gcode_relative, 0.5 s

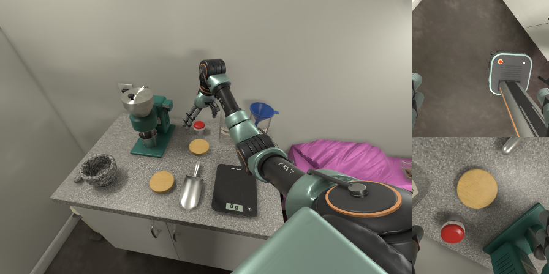R 642 -394 1054, 18 9 -98, -2 100 9, 126, tips 0 -75 146, 12 74 147, -12 73 146. L 315 326 1191, 0 0 -100, 0 -100 0, 126, tips 0 75 145, 12 -74 147, -12 -74 147. Camera 121 -47 1543, 59 -42 -68, -58 -81 0

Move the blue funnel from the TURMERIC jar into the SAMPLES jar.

T1 G91 G1 X-35.9 Y-85.7 Z52.1 A0.1 B-2.7 C0.4 S126.1
T2 G91 G1 X-0.1 Y-0.3 Z0.1
